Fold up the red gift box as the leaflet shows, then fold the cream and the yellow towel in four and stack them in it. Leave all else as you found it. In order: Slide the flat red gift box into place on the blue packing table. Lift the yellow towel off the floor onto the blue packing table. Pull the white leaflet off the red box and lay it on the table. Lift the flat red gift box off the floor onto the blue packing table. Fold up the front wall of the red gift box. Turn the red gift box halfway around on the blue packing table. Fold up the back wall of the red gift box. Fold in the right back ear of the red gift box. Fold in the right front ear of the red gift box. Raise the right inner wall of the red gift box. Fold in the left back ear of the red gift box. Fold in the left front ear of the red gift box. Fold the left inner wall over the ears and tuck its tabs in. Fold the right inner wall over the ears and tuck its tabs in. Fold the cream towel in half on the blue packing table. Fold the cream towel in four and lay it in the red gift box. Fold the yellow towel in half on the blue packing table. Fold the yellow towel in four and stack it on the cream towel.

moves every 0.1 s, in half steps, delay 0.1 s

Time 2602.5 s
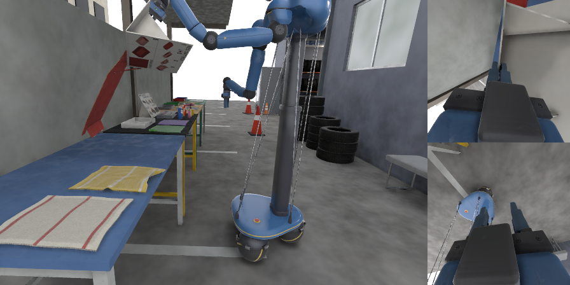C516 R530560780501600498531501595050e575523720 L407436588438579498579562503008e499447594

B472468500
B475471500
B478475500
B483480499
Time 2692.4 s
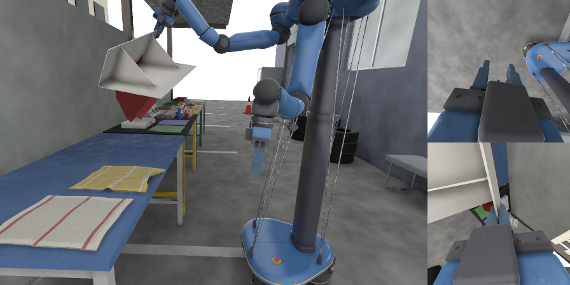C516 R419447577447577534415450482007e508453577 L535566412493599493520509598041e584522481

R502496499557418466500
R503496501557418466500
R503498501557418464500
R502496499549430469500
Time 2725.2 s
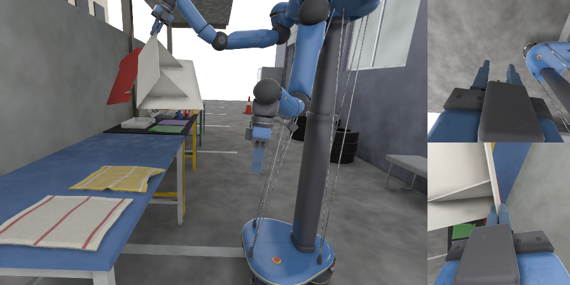C516 R420448562454588491434459437007e506449583 L535566412493599493520509598041e584522481

R502496499512474504500
hold
hold
R503496501500500500500
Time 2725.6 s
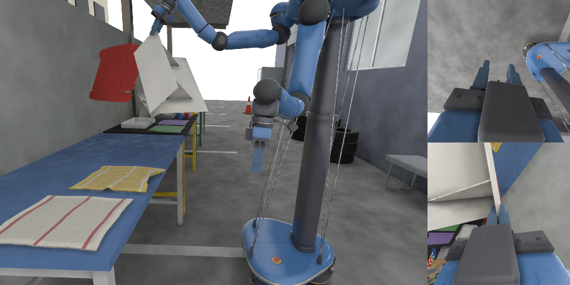C516 R420448561454588490442462428007e506449583 L535566412493599493520509598041e584522481

hold
hold
R503496501501500502500
hold
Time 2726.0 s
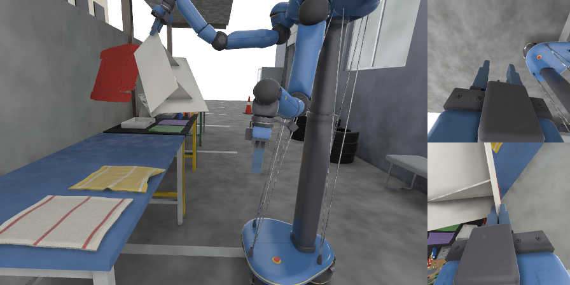C516 R420448562454588490442462428007e506449583 L535566412493599493520509598041e584522481

hold
hold
hold
hold
R503496501490520499500
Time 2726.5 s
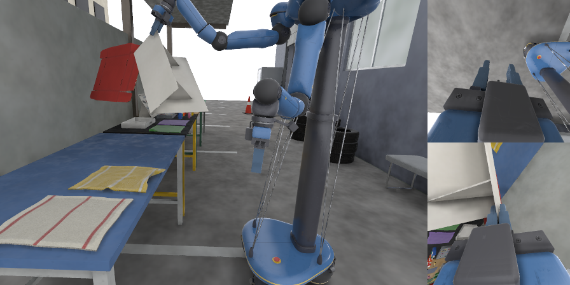C516 R420448562454588490442462428007e506449583 L535566412493599493520509598041e584522481

R502496499478544495500
R502498499464568492500
R503496501457584492500
R501496502452592492500
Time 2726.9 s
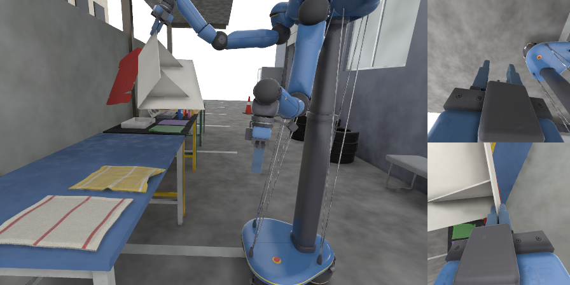C516 R420449561455589490418454465007e506449583 L535566412493599493520509598041e584522481

R501496502458582493500
R503496501493512500500
R503496501533438507500
R503498501549408509500
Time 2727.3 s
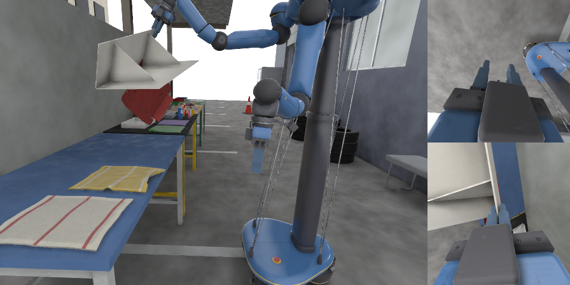C516 R420448562454588491411454497007e506449583 L535566412493599493520509598041e584522481

R502496499540420510500
R502496499502490503500
R503496501465562494500
R503496501449594490500
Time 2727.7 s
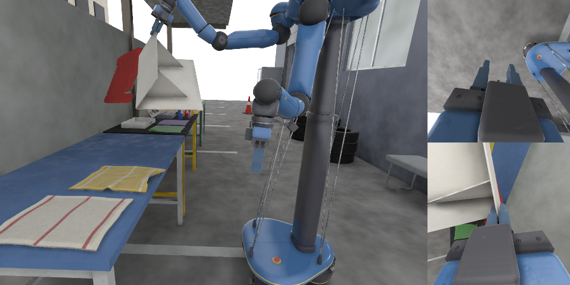C516 R420449561454588490419454464007e506449583 L535566412493599493520509598041e584522481

R501496502457584492500
R502496499496512500500
R502496499533436507500
R503496501547404511500
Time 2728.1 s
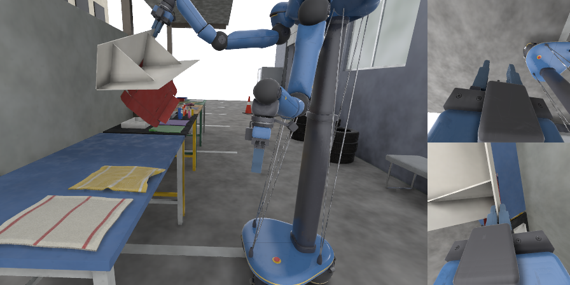C516 R420449561454588491411454498007e506448583 L535566412493599493520509598041e584522481

R501496502540418510500
R503498501504490502500
R502496499465564494500
R502496499449594490500
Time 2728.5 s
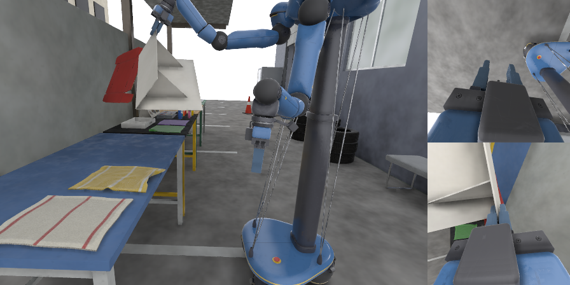C516 R420449562454589490418454465007e506449583 L535566412493599493520509598041e584522481

R503496501457582492500
R503496501496512500500
R503496501534438509500
R503496501548406512500
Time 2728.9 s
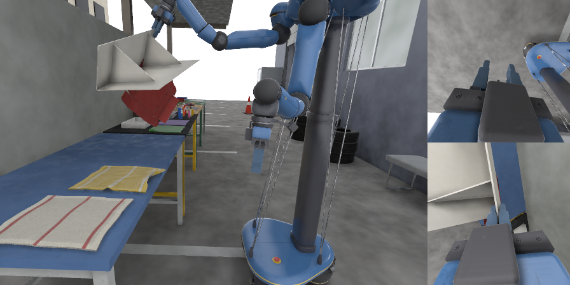C516 R420448562454589491411454498007e506449583 L535566412493599493520509598041e584522481

R502496499540418510500
R500496500504488502500
R502496499465562494500
R503496501449594490500
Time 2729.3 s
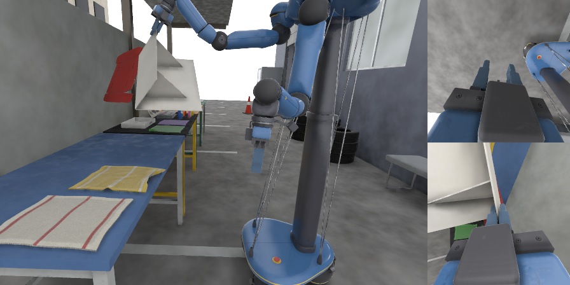C516 R420449562454588491422455456007e506449583 L535566412493599493520509598041e584522481

R503496501457584492500
R503496501496512500500
R502496499534438509500
R503498501550406511500
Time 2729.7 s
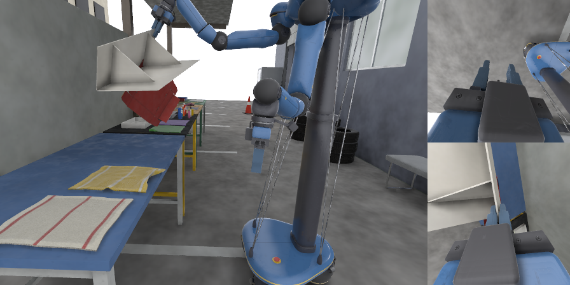C516 R420448562454588491411454498007e506449583 L535566412493599493520509598041e584522481

R503496501541418509500
R501496502502490503500
R500496500464562495500
R502496499449594490500
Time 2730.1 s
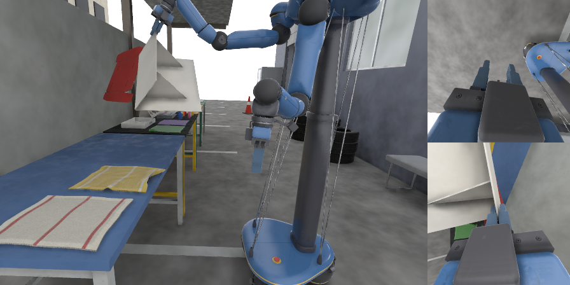C516 R420449562454588490419453465007e506449583 L535566412493599493520509598041e584522481

R503496501459582491500
R503496501496512500500
R502496499533438507500
R503496501549406509500
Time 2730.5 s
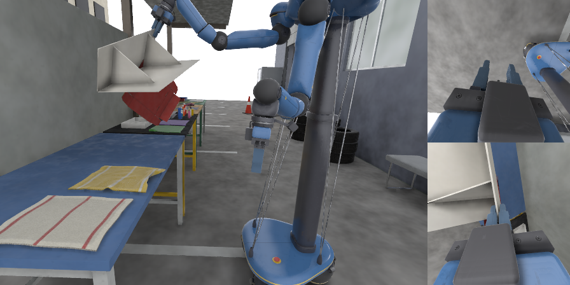C516 R420449562454588491411454498007e506448583 L535566412493599493520509598041e584522481

R503496501541418512500
R503498501503488505500
R502498499465562494500
R502496499449594490500
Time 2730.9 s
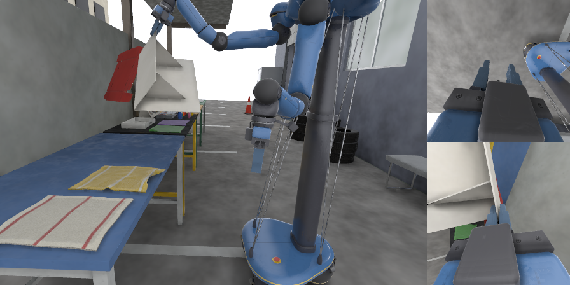C516 R420449562454588490419453464007e506449583 L535566412493599493520509598041e584522481

R503496501457582492500
R503496501494512499500
R503496501533438507500
R503496501550406511500
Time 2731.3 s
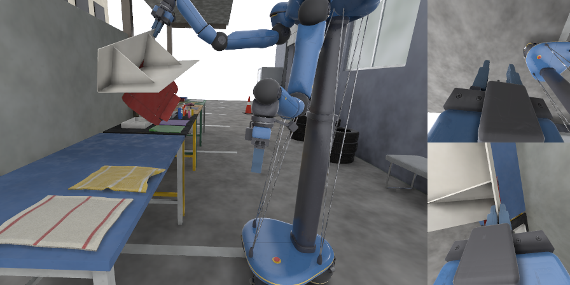C516 R420449561454589491411454498007e506449583 L535566412493599493520509598041e584522481

R500494500541418512500
R500496500502490503500
R503498501465562494500
R503496501450594489500
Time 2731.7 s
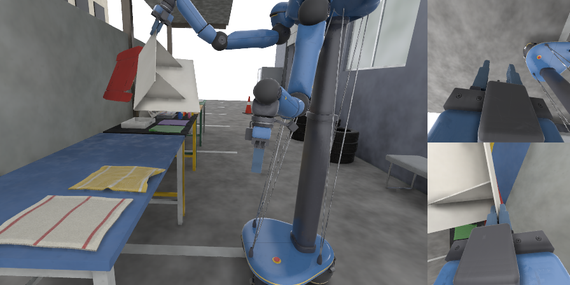C516 R420449562454588490419454465007e506449583 L535566412493599493520509598041e584522481

R503496501459584491500
R502496499496512500500
R502496499531436509500
R503496501547406511500
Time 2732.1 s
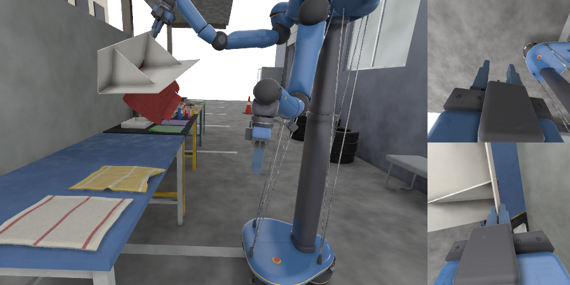C516 R420449561454588491411454498007e506449583 L535566412493599493520509598041e584522481

R501496502541418512500
R503496501505490504500
R503496501465562494500
R502496499449594490500
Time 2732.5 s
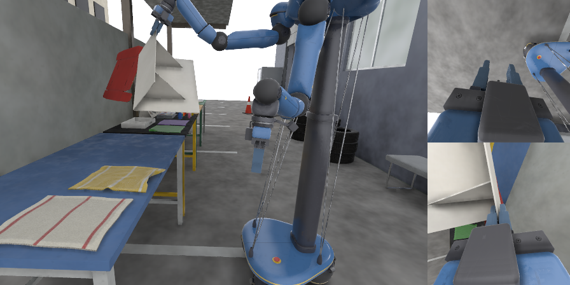C516 R420449562454588491422455456007e506449583 L535566412493599493520509598041e584522481

R503496501457584492500
R502496499496512500500
R502496499533436507500
R503496501549404509500
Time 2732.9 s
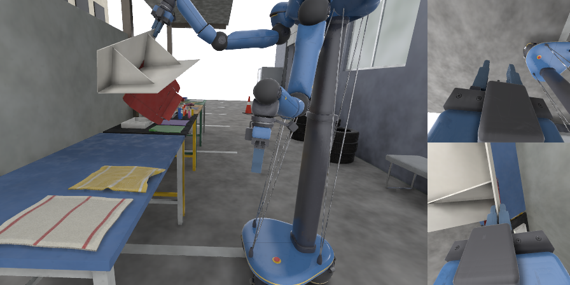C516 R420449561454588491411454498007e506449583 L535566412493599493520509598041e584522481

R501496502540418510500
R501498502505490504500
R503498501466562495500
R503496498449594490500
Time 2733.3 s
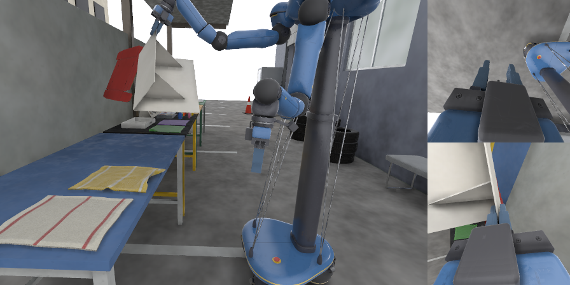C516 R420449562454588491419454464007e506449583 L535566412493599493520509598041e584522481

R503496501456584490500
R503496501496512500500
R502496499534438509500
R502496499550406511500
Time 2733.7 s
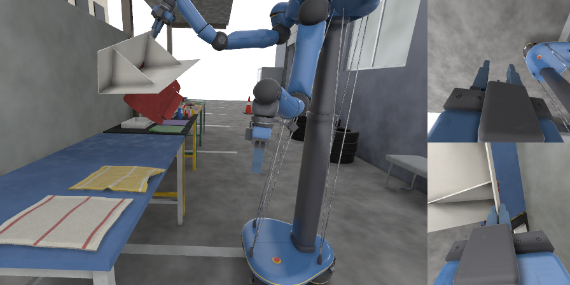C516 R420449561454588491411454498007e506449583 L535566412493599493520509598041e584522481

R501494502545408512500
R501496502534426509500
R503498501525450506500
R503496501512476504500
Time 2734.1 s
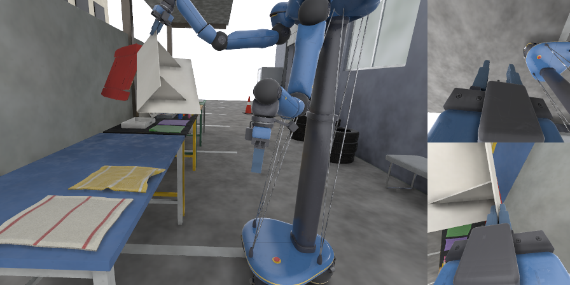C516 R420449562454588490437460434007e506449583 L535566412493599493520509598041e584522481

R502494499504492502500
R502496499
hold
hold
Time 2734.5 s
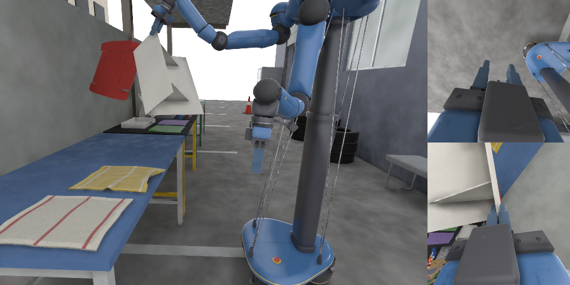C516 R420448561454588490442462428007e506449583 L535566412493599493520509598041e584522481

R503496501501500502500
hold
hold
hold
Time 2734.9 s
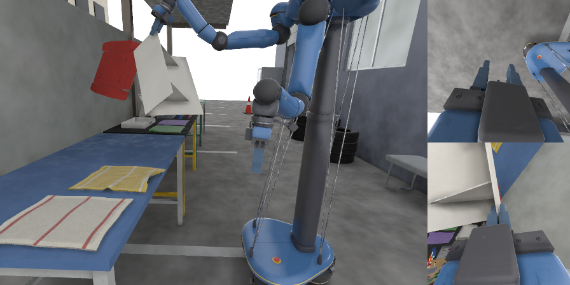C516 R420448561454588490442462428007e506449583 L535566412493599493520509598041e584522481

hold
hold
R504502502502500499500
R504510502502502496500
R505516504501504494500
